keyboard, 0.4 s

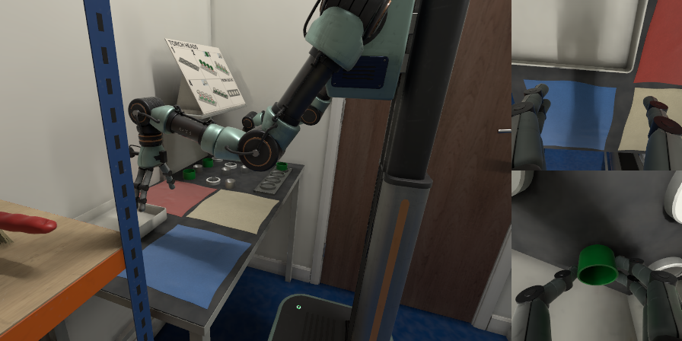R -65 436 1445, -21 88 42, -90 0 -44, 47, tips 0 -32 145, 12 32 147, -12 32 147. L -273 341 716, 0 100 0, 32 0 95, 126, tips 0 75 145, 12 -74 147, -12 -74 147. Base. Camera 1216, 1 34 94, 100 -3 0

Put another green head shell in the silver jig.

R> d3 r9 s6 x15 index 0 -1 0 middle 0 -1 0
